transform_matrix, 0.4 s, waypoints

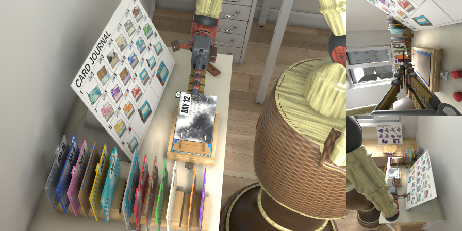R 384 103 905, -30 94 -16, 4 -16 -99, 2. Camera 99 953 1876, 24 -59 -77, -90 -43 5
matrix: 0.953 0.042 -0.300 0.384 0.303 -0.158 0.940 0.103 -0.008 -0.987 -0.163 0.905; gripper: 0.002

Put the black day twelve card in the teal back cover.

matrix: 0.952 0.038 -0.303 0.385 0.305 -0.153 0.940 0.104 -0.011 -0.988 -0.157 0.860; gripper: 0.000
